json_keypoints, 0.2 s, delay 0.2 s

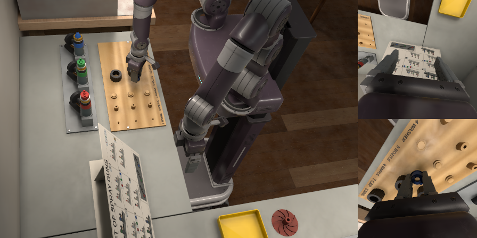R 321 -186 56, 1 0 -100, 57 82 0, 29. L 283 365 358, 0 0 -100, 0 100 0, 94. Base. Camera 563 840 1315, -25 -51 -82, -96 22 15
{"right": {"points": [320.4, -185.5, 175.9, 307.5, -205.7, 55.8, 335.1, -165.5, 56.0]}, "left": {"points": [283.3, 364.0, 477.6, 283.0, 421.6, 357.8, 283.0, 307.6, 357.3]}, "base": [0.0, 0.0, 0.000]}

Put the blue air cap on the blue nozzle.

{"right": {"points": [338.4, -198.0, 256.2, 331.5, -219.0, 136.3, 345.2, -178.4, 136.1]}, "left": {"points": [282.7, 364.2, 477.8, 282.6, 421.7, 358.0, 282.6, 307.7, 357.5]}, "base": [-0.2, -0.2, 0.000]}
